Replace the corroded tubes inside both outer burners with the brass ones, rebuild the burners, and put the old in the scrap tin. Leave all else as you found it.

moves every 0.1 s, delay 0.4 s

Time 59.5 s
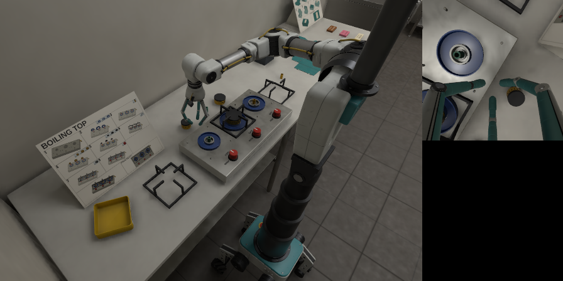C547 R485705471499600501425499566031t500477698i518510698m481511698e567628511

R508518488t500497501i506503502m494503502
hold
Rt500498501
Rt500499501
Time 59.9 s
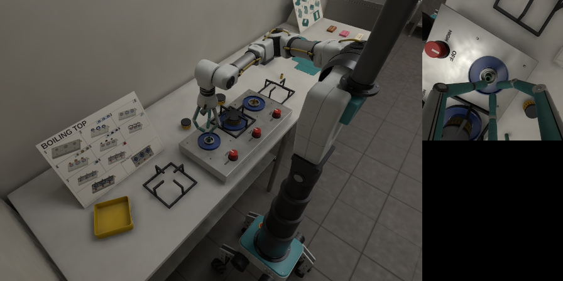C547 R497703456500600501425499566023t500480699i515509698m485509698e569629512

hold
hold
R500505500
R500512500
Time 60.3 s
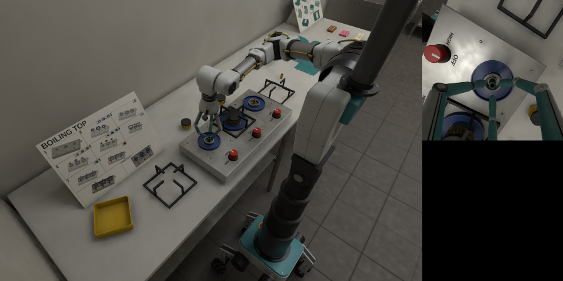C547 R498707454500600500425500566029t500479699i518510699m482511699e569632511

R500517500
R500517500
R500512499
hold
hold
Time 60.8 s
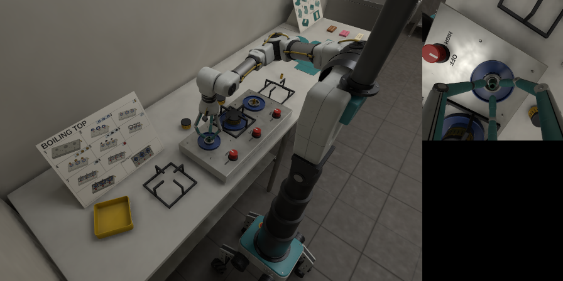C547 R498709454500600500425500566030t500479700i518510699m481511699e570633511

Rt500503500i498499501m502499501
Rt500505500i493496501m506496501
Rt500505500i496498500m504498500
Rt500505500i494497500m505497500
